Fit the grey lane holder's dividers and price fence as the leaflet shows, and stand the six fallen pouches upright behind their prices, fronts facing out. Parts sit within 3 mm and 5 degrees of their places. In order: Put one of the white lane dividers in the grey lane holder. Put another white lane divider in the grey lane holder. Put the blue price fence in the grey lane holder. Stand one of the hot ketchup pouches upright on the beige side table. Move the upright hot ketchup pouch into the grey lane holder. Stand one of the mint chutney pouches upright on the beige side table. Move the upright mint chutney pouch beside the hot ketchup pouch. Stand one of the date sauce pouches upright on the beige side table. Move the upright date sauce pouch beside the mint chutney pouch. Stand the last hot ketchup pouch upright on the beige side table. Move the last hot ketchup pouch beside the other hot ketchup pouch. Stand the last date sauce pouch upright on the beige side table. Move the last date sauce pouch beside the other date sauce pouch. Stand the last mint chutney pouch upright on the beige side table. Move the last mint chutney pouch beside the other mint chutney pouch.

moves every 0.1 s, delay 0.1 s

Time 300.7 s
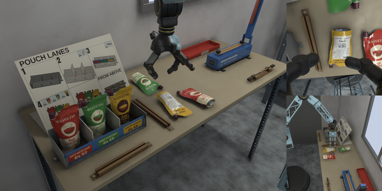C534 R524622472501600498592500538042t500463661i530624657m500529660r470625657e551470398

R521507517498531496500t500497504i500499501m500496498r500499501
R522507517498532495500t500494504i500501500m500500499r500500499
R521507516498532495500t500498499m500501500r500500499
R520507517499532494500t500503497m500502501r500501499
R521507517499531494500
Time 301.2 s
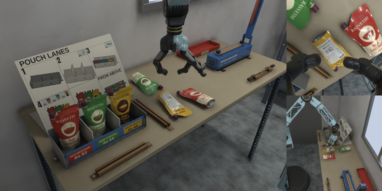C534 R535626480506599491598492480041t500464660i530625657m500528660r470624657e544479402

R520507517499530494500t500503499
R520507517500528494500t500503499r500499501
R520508517500524495500t500504499i500500499m500496499r500498502
R520509516500520495500t500506498i500497503m500492497r500493506
R518513515500515496500t500502500i500502498m500501500r500499500
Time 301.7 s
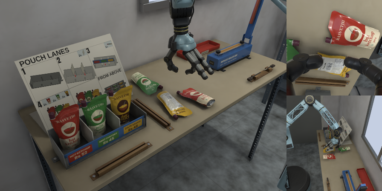C534 R547630489511598486573483434035t500469658i530622659m500527660r470624657e539490409

R514518512500510498500m500503501r500501499
R511522508501506499500i500503497
R506525505501503499500i500501499
R501525501
R500524500
